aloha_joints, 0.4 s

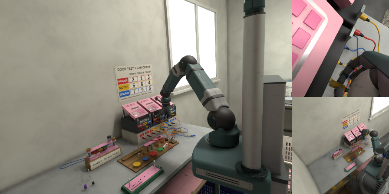R joints 34 35 94 48 82, 533 -277 104, 30 52 -80, -32 -74 -59, 0, tips 17 35 106, 20 56 108, 7 46 62. Torso joints 569. Camera -76 733 527, 58 -79 -18, -81 -57 -10
[0.594, 0.604, 1.642, 0.839, 1.428, 0.00, 0.017, 0.035, 0.106, 0.020, 0.056, 0.108, 0.007, 0.046, 0.062, 0.569]

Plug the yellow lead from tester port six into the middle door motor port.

[0.590, 0.611, 1.630, 0.843, 1.430, 0.00, 0.022, 0.054, 0.095, 0.023, 0.039, 0.096, 0.007, 0.046, 0.062, 0.569]
